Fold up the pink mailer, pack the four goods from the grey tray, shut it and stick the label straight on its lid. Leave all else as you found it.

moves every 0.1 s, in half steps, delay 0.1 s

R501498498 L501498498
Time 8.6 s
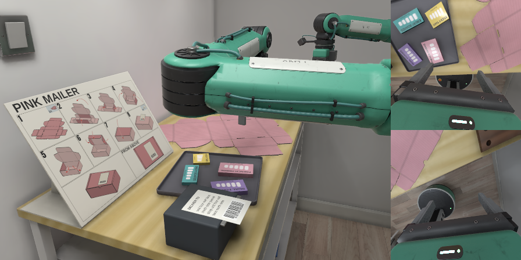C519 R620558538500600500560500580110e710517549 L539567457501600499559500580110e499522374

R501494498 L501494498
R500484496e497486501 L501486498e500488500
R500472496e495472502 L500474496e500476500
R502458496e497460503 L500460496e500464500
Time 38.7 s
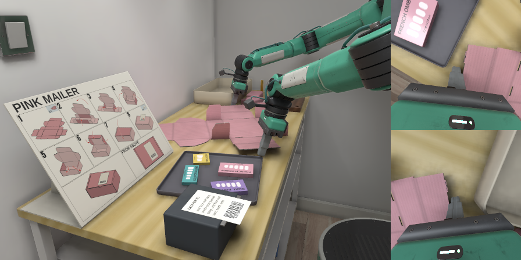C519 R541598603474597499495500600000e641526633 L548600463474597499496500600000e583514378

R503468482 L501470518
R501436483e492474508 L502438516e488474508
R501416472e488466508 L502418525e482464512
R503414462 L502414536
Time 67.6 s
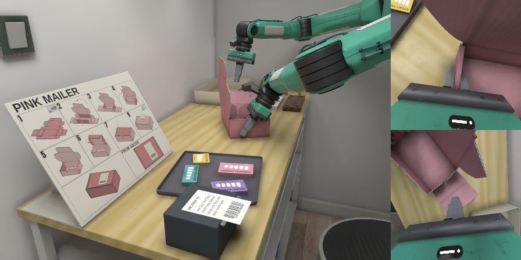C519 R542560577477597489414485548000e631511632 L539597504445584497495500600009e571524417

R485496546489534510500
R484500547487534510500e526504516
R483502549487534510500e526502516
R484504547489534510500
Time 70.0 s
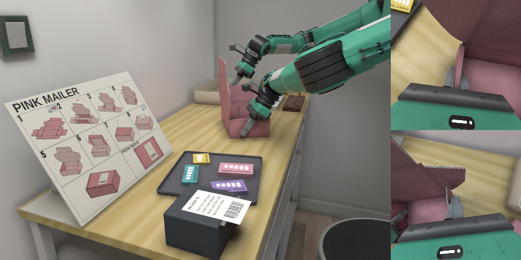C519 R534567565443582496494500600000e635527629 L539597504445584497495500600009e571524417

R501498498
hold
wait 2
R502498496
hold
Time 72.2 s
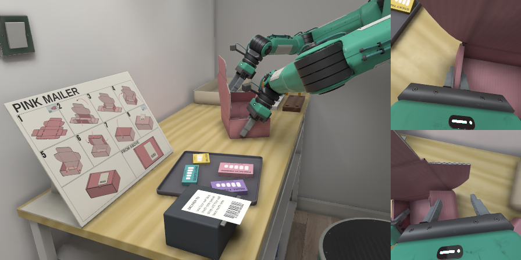C519 R534568564443582497495500600072e634528627 L539597504445584497494500600009e571524416

R504552467
R503558468
R502558479
R503554493e503518488
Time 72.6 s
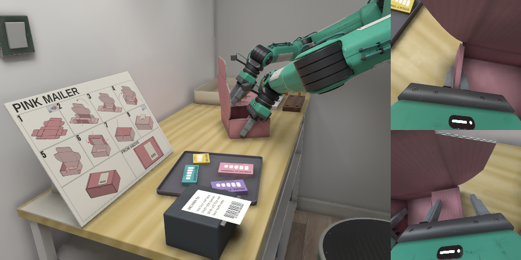C519 R534579558443582497495500600072e633534623 L539597504445584496494500600009e571524417

R502548505e504512495
R501540513
R500532515
R500520515
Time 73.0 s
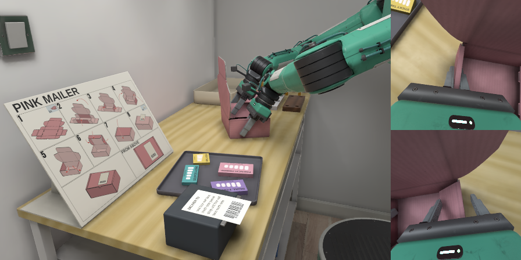C519 R535589559443582496494501600072e634537622 L539597504445584497494500600009e571524417

R500512511
hold
hold
hold
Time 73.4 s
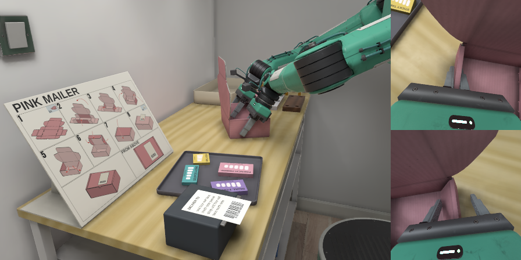C519 R534592561443582496494501600072e636538622 L539597504445584497494500600009e571524417

R501498498502500501460
R501498498502500501460
R500498500500500500460
R499498502500500500460
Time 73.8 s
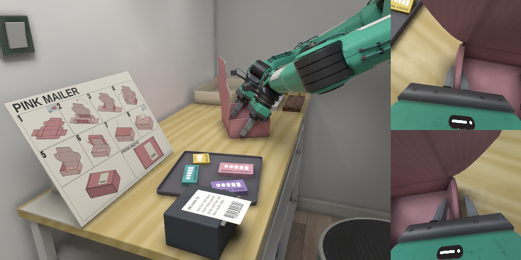C519 R534592560443582496494500600031e635538622 L539597504445584497495500600009e571524417

hold
hold
hold
R503502497
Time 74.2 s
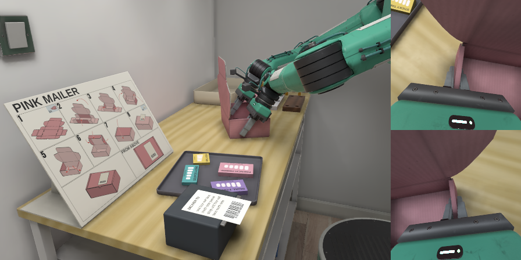C519 R534592561443582497495500600009e635538622 L539597504445584497494500600009e571524417

R503502499
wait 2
R503512499500500500507
R503522499
R503532499
R503538499500498500507
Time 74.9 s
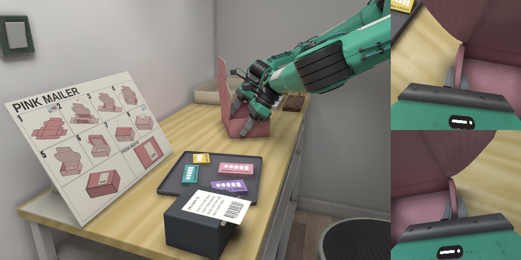C519 R534592562442582497495500600010e636538622 L539597504445584497494500600009e571524417

R503540499
R503536499
R501536498
hold
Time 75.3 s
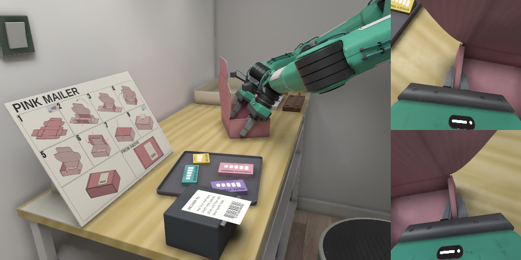C519 R534595562443582497495500600010e636540621 L539597504445584497494500600009e571524417

hold
hold
hold
R503522499498498504527 L500498496501502507540
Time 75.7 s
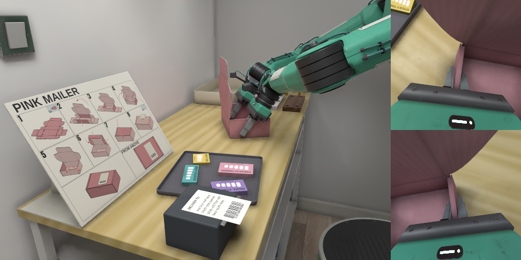C519 R534595562444583497495500600010e635540621 L539597504445584497494500600009e571524417

R504508500 L503482497499502506540
R510470502 L514450497500502504540e493476491
R517432501500496504500 L527418499500502500537e489458486
R522416499501484503500 L543402497500504491500e488452482
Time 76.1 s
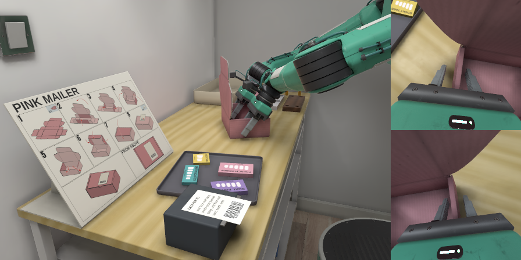C519 R535594562445583497495500600037e636539622 L540593504444583497495501600049e570522416

R529428498505472498500 L554408486499508482500e493456475
R531442498504464495500 L542434453499508478500e503462443
R530446500505462493500 L523462416499508478500e516466413
R524448506506462492500 L504486395499508478500
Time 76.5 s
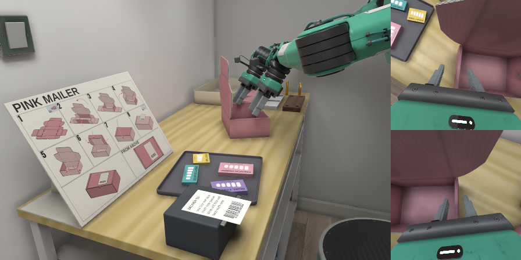C519 R541578562447584489477498597037e638530629 L549575500453588499499501600068e569512409

R518448514506464492500 L489498390499508478500
R509452526506464492500 L471510396499508478500
R501456538505462493500 L460516402499508478500e536480422
R497456542505462493500 L452520405498508480500
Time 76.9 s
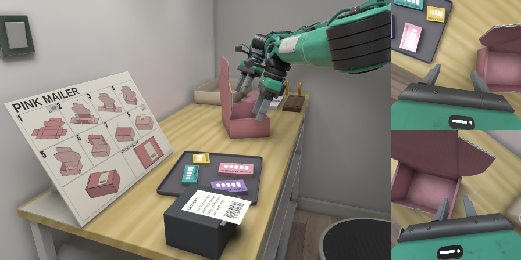C519 R544568565456587480452496588037e640521634 L546574478468595501506501600076e576508386

R496456544506462492500 L451520407498508480500
R495456541506462492500e489464504 L451522407498508480500
R496458540506462492500 L449520406498506480500
R492458534505464493500 L449520406498506480500
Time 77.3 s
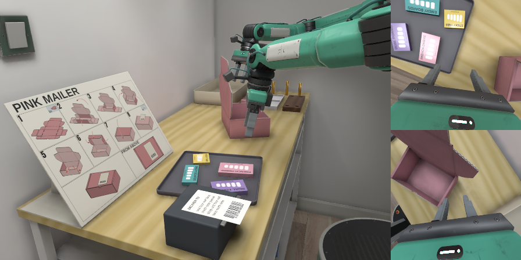C519 R543558574468591473429496570037e640513637 L536579458484599501512501599076e583505374

R486460527505464493500 L453520412497508481500
R478464516506462492500 L463516429497506486500
R472468505506462492500 L474510449500504491500
R463468495507462494500 L487504475500502496500
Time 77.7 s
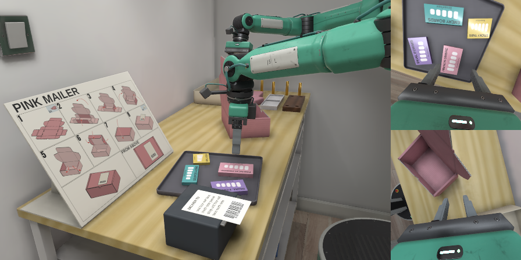C519 R540550580481593469413498548037e634508635 L526583440498600500517500599076e586505370

R459470489507464494500
R455472483507464494500
R453474482508464492500
R454474480506464492500 L503498499
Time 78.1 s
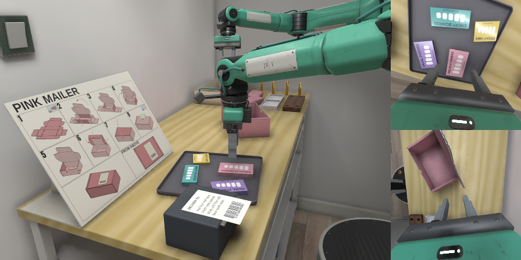C519 R531544578494595470403501523037e621504625 L524584436500600500518500598076e587505370

R458476482505466493500
R469480486503474497500
R481486494503484499500
R494494499503492499500
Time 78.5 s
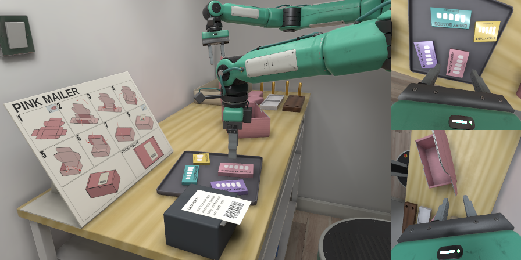C519 R521540574506596473400506499037e608498610 L524584436500600500518500598076e587505370

R499496502
R502498501
hold
hold
hold
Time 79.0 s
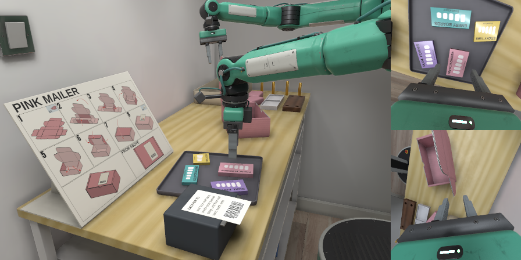C519 R520539574508596474400507495037e606497607 L524584436500600500518500598076e587505370

R506498502 L504496502
R507498505 L503496503
Le492494508
hold
hold
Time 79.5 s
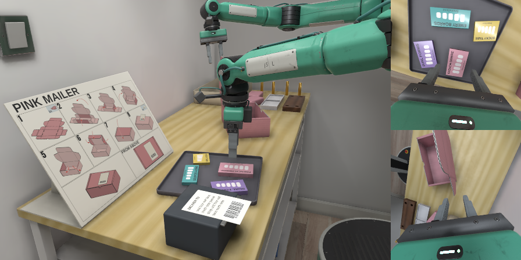C519 R521539574508596474400507495037e606497608 L524584437500600500518500598076e586505370

R503498499
L506510501
L512534503500502500500
L511552505
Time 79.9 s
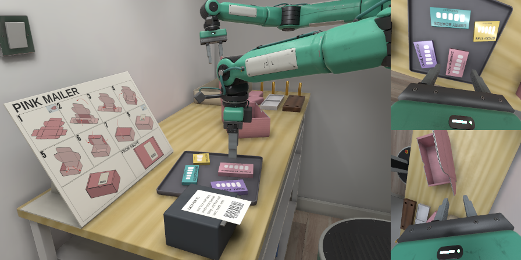C519 R521539574508596474400507495037e606497608 L524584437500600500518500598076e586505370

L509554504
L506548502
L504540502
L502528501
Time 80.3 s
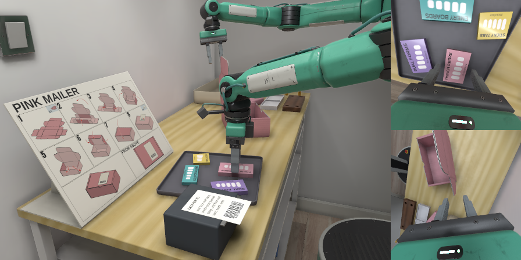C519 R520539574508596474400507495037e606497608 L526596437500600500519500598076e586510372

hold
L503500499
hold
hold
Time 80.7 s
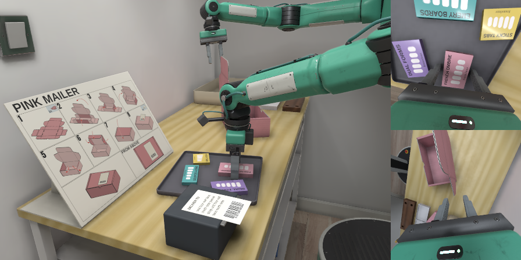C519 R520539574508596474400507495037e606497608 L526599437500600500519500598076e586511372

L502498501500500500497
hold
L502498501500500500497
hold
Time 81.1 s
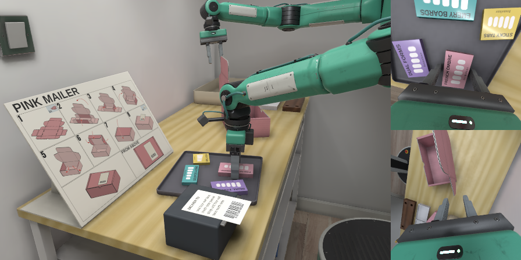C519 R521539574508596474400507495037e606497608 L526599437500600500519500598073e586511372

L502498501500500500497
hold
L504498502500500500497
hold
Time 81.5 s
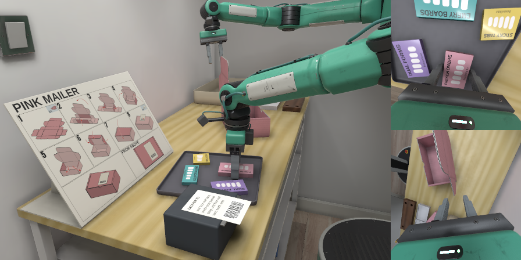C519 R521539574508596474400507495037e606497608 L526600437500600500519500598067e586511372

L502496501500500500497
hold
L502498501500500500497
hold
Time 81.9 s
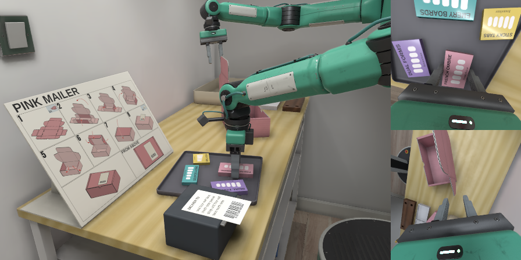C519 R521539574508596474400507495037e606497608 L526599437500600500519500598061e586511372

L502498501500500500497
hold
L502484501
L502458501
L510434513e494470498
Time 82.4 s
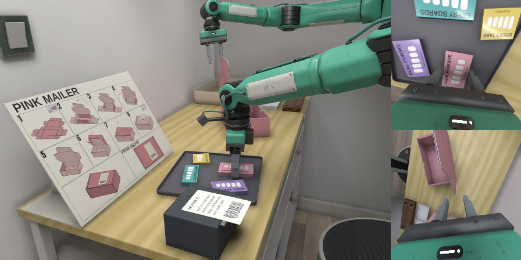C519 R520539574508596474400507495037e606497608 L526599437500600500519500598059e586511372

L526422535499498502500
L541430561500494500500
L552450581500494500500
L556466592500494500500
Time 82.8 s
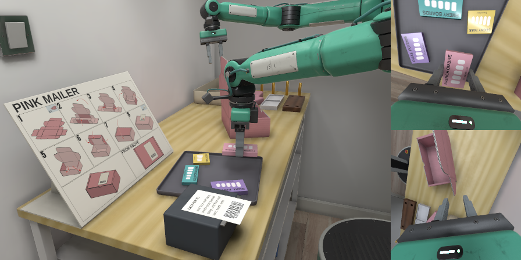C519 R521539574508596474400507495037e606497608 L531584444500600500517500599059e585505371

L560472593498492499500
L560472593499492497500e467500551
L559470595501494498500e465496557
L552472597500494500500e463498565
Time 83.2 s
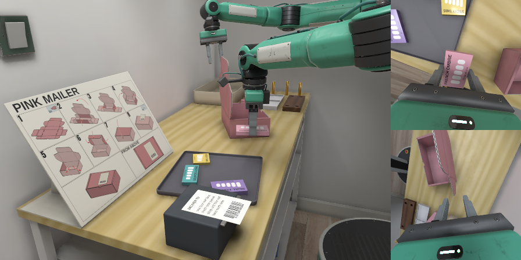C519 R520539574508596474400507495037e606497608 L542578464500600500511500599059e580505380

L541478601500492500500e462506577
L526482607500492500500e462506588
L511488610500492500500e463508600
L498494610500494500500e468510608
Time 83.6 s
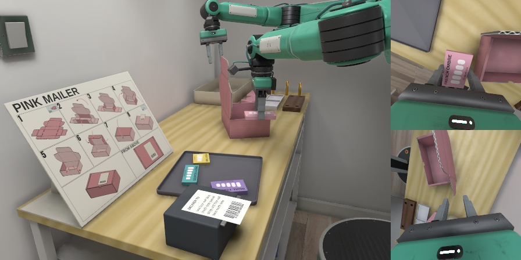C519 R521539574508596474400507495037e606497608 L551573486500600500506500600059e572506396

L487498610502494501500e475510609
L483498610502492501500e480506611
L483498610502492501500
L482508606502494501500
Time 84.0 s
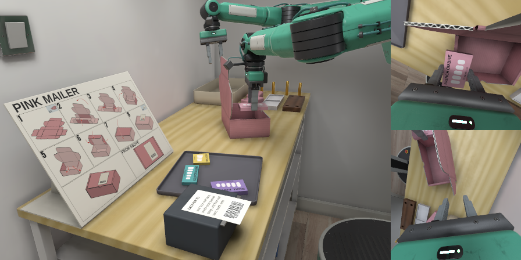C519 R521539574508596474400507495037e606497608 L548573509500600500501500600059e566507418

L483526599502494501500
L487554575
L494584539502498501500e514542554
L498596510e514546528
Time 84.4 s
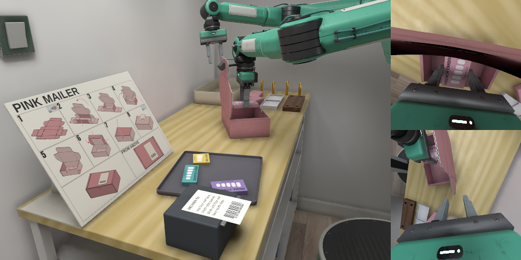C519 R521539575508596474400507495037e606497608 L545579530501600500496500600059e566511440

L499582497
L500560496
L500540496
L501524498
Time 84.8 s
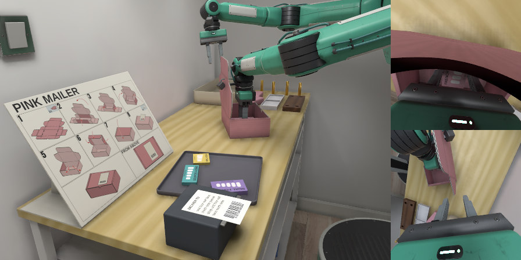C519 R521539574508596474400507495037e606497608 L545596532501600500496500600059e569520444

hold
hold
L502498496
hold
